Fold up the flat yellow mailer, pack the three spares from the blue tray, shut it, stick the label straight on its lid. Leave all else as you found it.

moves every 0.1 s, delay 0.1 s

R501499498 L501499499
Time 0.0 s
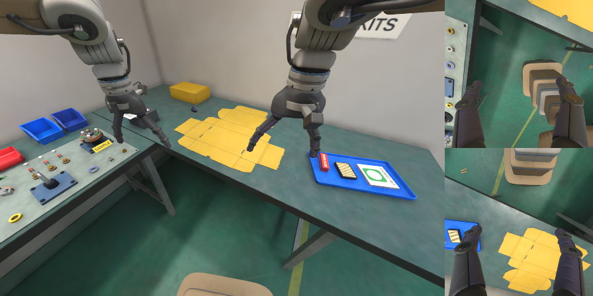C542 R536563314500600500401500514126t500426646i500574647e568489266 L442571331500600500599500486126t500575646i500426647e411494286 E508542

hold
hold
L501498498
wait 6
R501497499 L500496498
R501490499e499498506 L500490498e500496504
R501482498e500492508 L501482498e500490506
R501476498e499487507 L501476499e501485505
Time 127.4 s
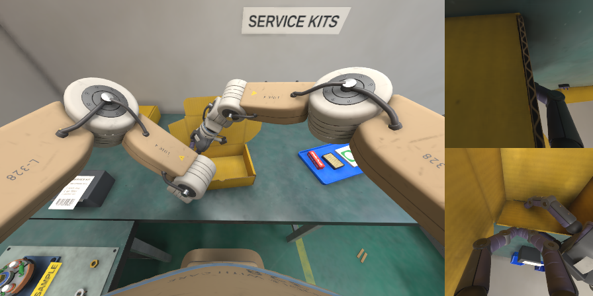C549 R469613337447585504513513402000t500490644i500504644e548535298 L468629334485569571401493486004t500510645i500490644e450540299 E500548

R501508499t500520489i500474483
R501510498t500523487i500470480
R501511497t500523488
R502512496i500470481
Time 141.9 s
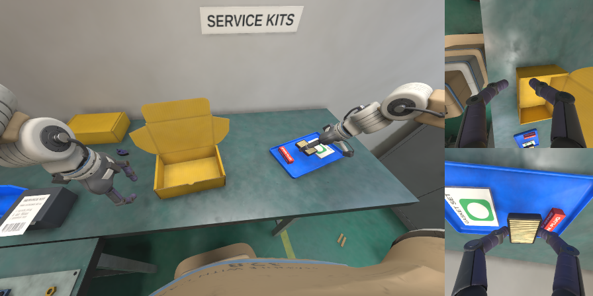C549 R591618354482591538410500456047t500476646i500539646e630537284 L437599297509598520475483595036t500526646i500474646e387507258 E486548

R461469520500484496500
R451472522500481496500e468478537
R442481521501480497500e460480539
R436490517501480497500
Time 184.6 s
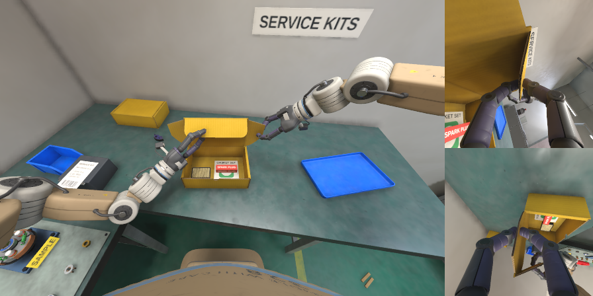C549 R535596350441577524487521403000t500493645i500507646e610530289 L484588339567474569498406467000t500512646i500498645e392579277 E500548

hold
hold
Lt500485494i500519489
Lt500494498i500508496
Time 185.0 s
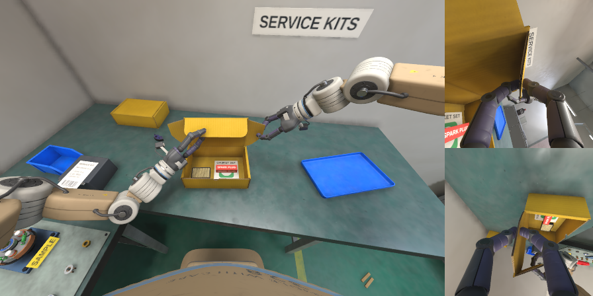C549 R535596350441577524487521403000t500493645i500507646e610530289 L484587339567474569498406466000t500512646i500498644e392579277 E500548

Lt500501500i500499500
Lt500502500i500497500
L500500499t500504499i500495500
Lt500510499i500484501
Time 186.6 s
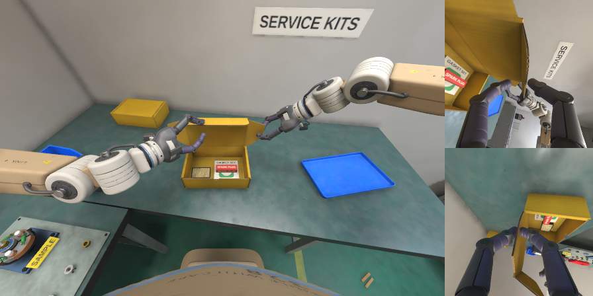C549 R535596350441577524487521403000t500493645i500507646e611530289 L484575331561524576500405530027t500524646i500479646e383553282 E500548

L488480487485500501500
L469491496480499501500e489430471
L451500505473498500500
L442503510468497499500
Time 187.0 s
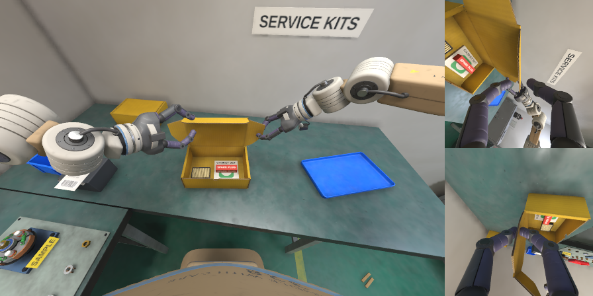C549 R535596350440577524487521403000t500493645i500507646e610529289 L473569328560544567499417556025t500522646i500479646e377517273 E500548

L442507517465497499500
L448514526465498499500
L457521534466499498500e511497515
L468526537470499499500
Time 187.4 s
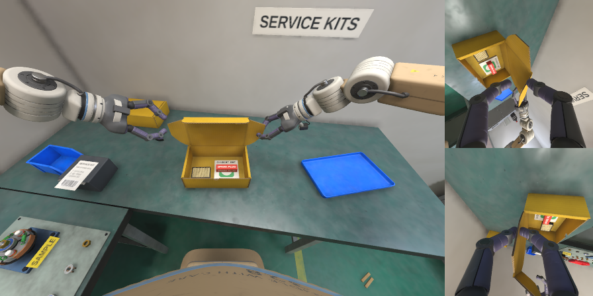C549 R535596350441577524487521403000t500493645i500507646e611530289 L451576338560569540494454588025t500522646i500479646e374517267 E500548

L482527532477499499500
L496525522486499500500
L503518512494499500500
L503507503
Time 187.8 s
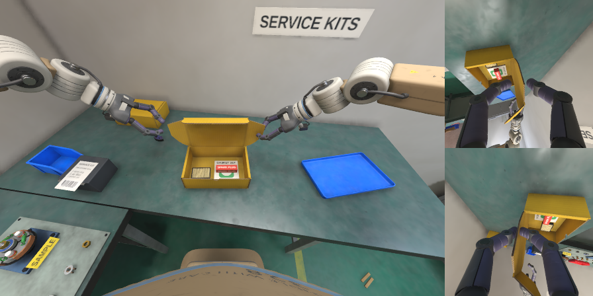C549 R535596350441577524487521403000t500493645i500507646e611530288 L447586347560576523493476597025t500522646i500479646e382518277 E500548

hold
L501498499
hold
L504503501500500500500
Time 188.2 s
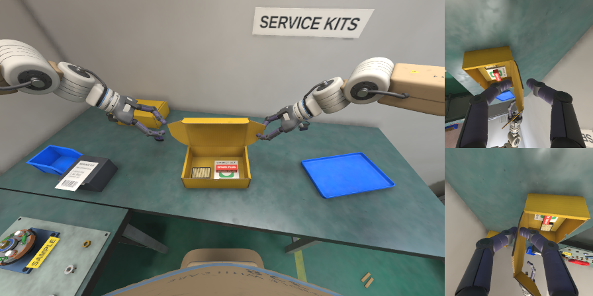C549 R535596350441577524487521403000t500493645i500507646e611530289 L447587348560576524493476597025t500522646i500479646e383519279 E500548

L511511502499499500500
L516517503
L517520504499498500500
L513515503
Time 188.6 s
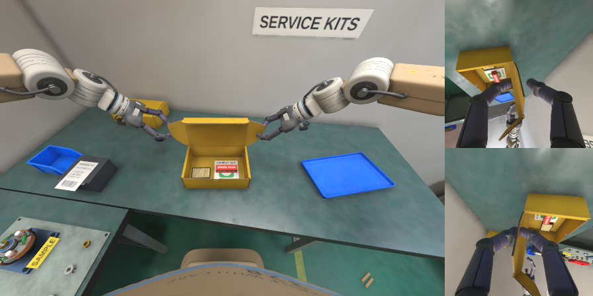C549 R535596350441577524487521403000t500493645i500507646e611530289 L452593350560577523492477597025t500522646i500479646e385521282 E500548

L507507501500499499500
hold
hold
hold
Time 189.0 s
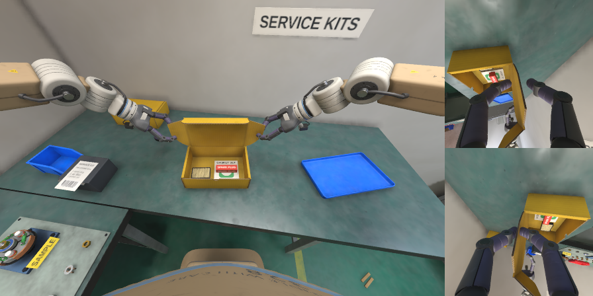C549 R535596350441577524487521403000t500493645i500507646e611530289 L454596351560576524490478597025t500522646i500479646e387524284 E500548

hold
Ri500475485 L500498499
hold
L501497499
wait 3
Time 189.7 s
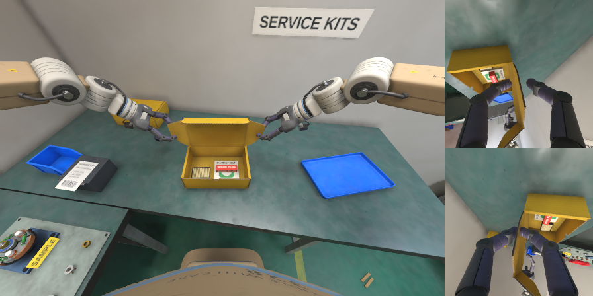C549 R535596350441577524487521403000t500493646i500507646e611530289 L455596351560576524490478597025t500522646i500479646e387524284 E500548

Rt500515493i500477487 Lt500496500i500504500
Rt500514493i500478488
Rt500513494i500479489 Lt500496500i500504500
Lt500496500i500504500
Rt500513494i500480489 Lt500496500i500504500
Lt500496500i500504500
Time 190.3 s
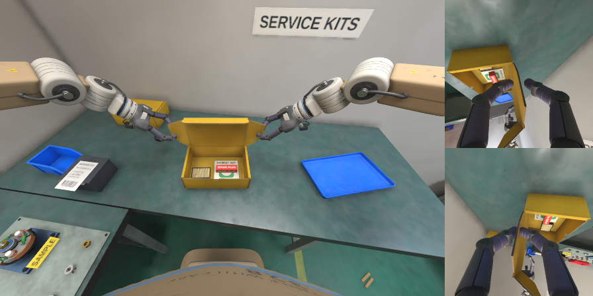C549 R535596350441577524487521403000t500492646i500507646e611530289 L455596351560576524490478597016t500517646i500484646e387524284 E500548

Ri500481490 Lt500496500i500504500
Lt500496500i500504500
Rt500512494 Lt500496500i500504500
Lt500496500i500504500
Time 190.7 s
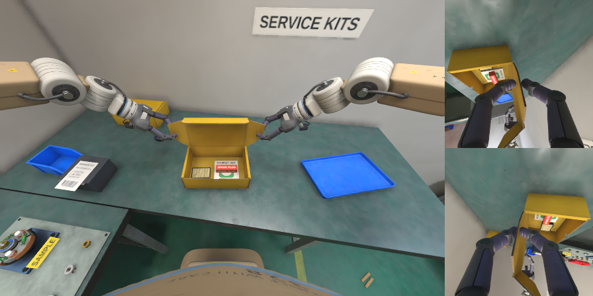C549 R535596350441577524487521403000t500492646i500507646e611530289 L455596351560576524490478597006t500511646i500489646e387524284 E500548

Lt500496500i500504500
Lt500496500i500505500
Lt500498499i500504498
Lt500494497i500511495
Lt500489494i500517491
L500499499t500488494i500518491
Lt500488494i500518491
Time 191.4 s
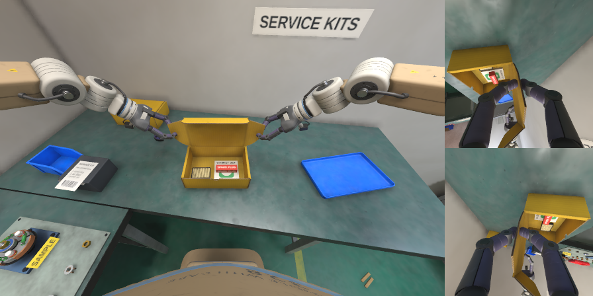C549 R535596350441577524487521403000t500492646i500507646e611530289 L455596351560576523490478597000t500507645i500493646e387524284 E500548

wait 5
R500498496500505501500 L500499496499494499500
R500499491499514502500 L501499490498484498500
R498500486497524505500 L502500484496475495500
R495500482495530507500 L505500481495469492500e485505488
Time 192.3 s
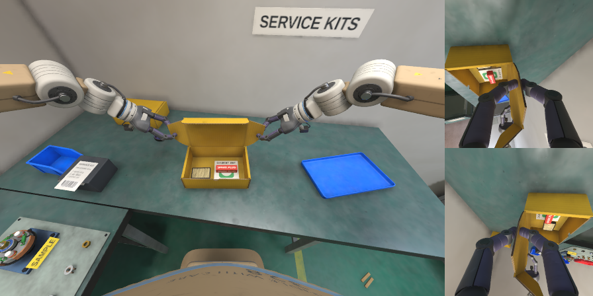C549 R535596348442576529478520405000t500492646i500507646e613530287 L455596349559576529480480596000t500507645i500493646e385524282 E500548

R491501480495535510500 L509500480494465490500e489504491
R487500481495538512500 L513500480494463488500e498504499
R483500483495537513500i500483491 L517501482495463487500e509502509
R479501485496537513500 L520501485496463487500
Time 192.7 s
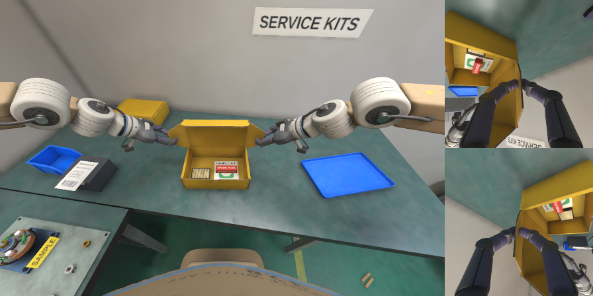C549 R533597342452572550433508426000t500492646i500506646e616533286 L457596343549572550434492575000t500508645i500494646e380526278 E500548

R478502487497535514500 L521501487496466486500
R479503489498531515500e446490527 L522503489497469485500
R481504491498525514500e448492521 L519504490498474485500
R485505492499520513500e456500514 L516505491499481486500
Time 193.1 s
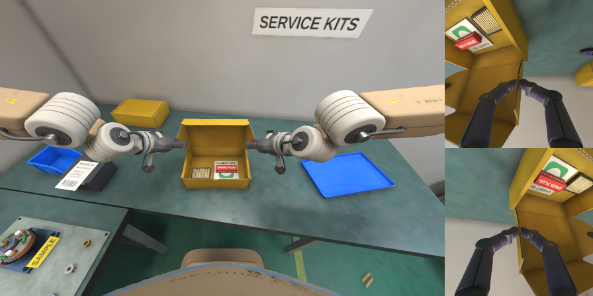C549 R525597337468567567406487468000t500493645i500507646e599531296 L464597338533567567407512534000t500507645i500493646e391525288 E500548

R490507491501513511500 L512508490500488489500
R495510489502505507500i500481490 L506511489501496493500
R499512489503498505500 L503513488502502495500
R499514489503495505500 L501514489503505495500
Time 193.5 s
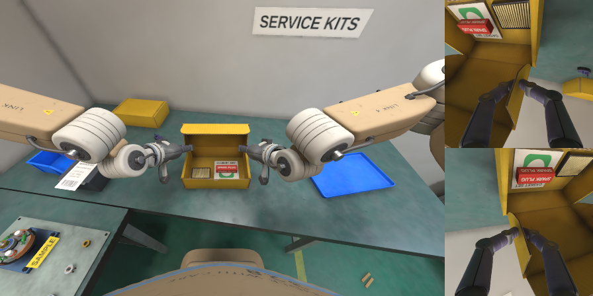C549 R521600334471562573405472486000t500493645i500507647e587532300 L468600334530561573405528516000t500506644i500492646e399527293 E500548

R498517488502494504500 L502516489502506496500
R499515490503493503500 L501514491503507497500
R502512493504493502500 L499512494504508498500t500491496i500520489
R505508496504493499500 L496508497505508500500
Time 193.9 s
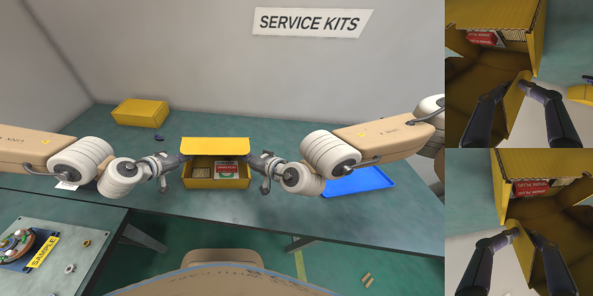C549 R521607330461556573409467477000t500494644i500508647e606549293 L469606330540556573409533524000t500506644i500492647e383547283 E500548

R505505498505492497500t500509496i500479489e520511486 L496506499506508503500
R504503499505492495500e511506491 L497504499506507505500
R503501500504494495500 L498502500504505505500
R501501500502497497500 L499501500502503503500
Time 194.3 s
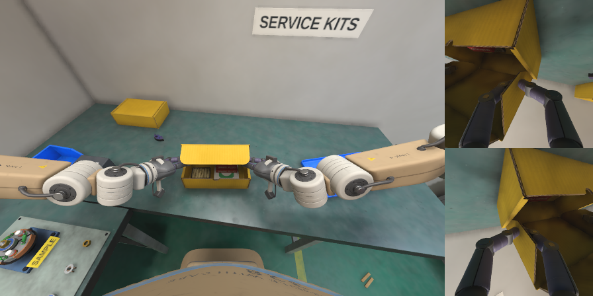C549 R523609329458554573409472468000t500494644i500508647e611552289 L467608329544553573410528534000t500506644i500492647e379552279 E500548

hold
R500500500 L501501500
hold
hold
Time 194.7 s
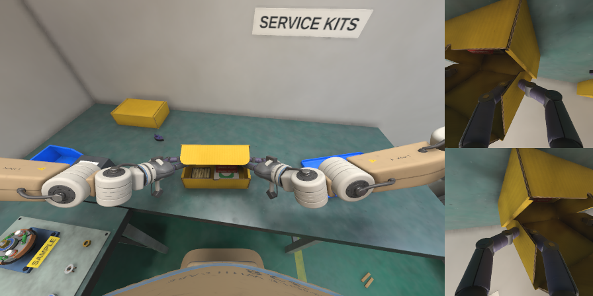C549 R523609329457553573410475465000t500494644i500508647e611552289 L466609329544553573410525536000t500506644i500492647e378552278 E500548

Rt500505498i500489495
Rt500501500i500499500
Rt500498500i500502500
Rt500495500i500504500
Rt500488501i500510499
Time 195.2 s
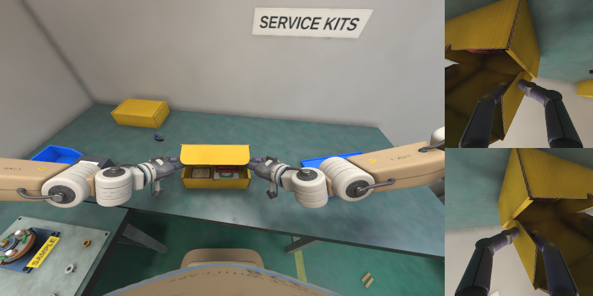C549 R523609329457553573410475465001t500493645i500510648e611552289 L466609329544553573410525536000t500506644i500492647e378553278 E500548

Rt500473501i500522499
Rt500461499i500531499
Rt500472500i500527500 Lt500492497
Rt500487500
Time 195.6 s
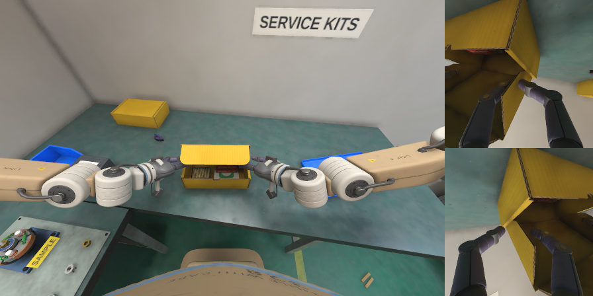C549 R523609329457554573410475465056t500461646i500533647e611552289 L466609329544553573410525536000t500506644i500492647e378553278 E500548

hold
hold
hold
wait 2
R501500496 Li500521488
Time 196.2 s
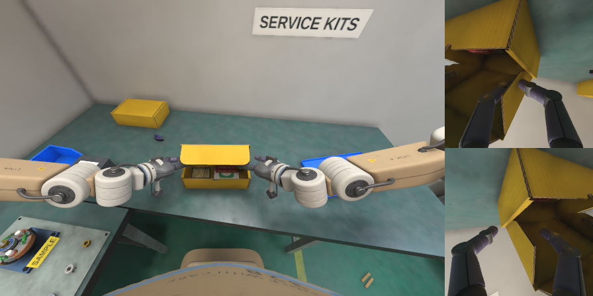C549 R523609329457554573410475465074t500455646i500545647e611552289 L466609329544553573410525536000t500506644i500492647e378553278 E500548

R502501490
R505502483500495500500
R508501476500488500500
R517498478501482500500
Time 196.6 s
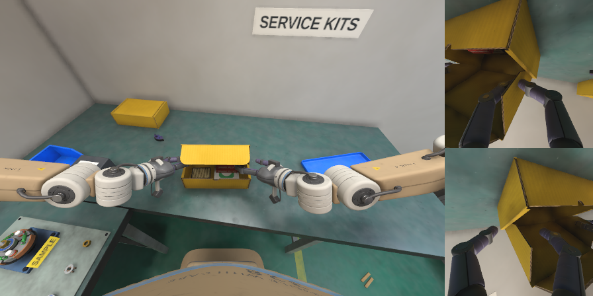C549 R524610324454554570411476460074t500455646i500545647e614555287 L467609329544553573410525536000t500506644i500492647e379553278 E500548

R531495486501478501500
R534491495500480499500
R524485501500484497500e523474473
R511480507500486494500
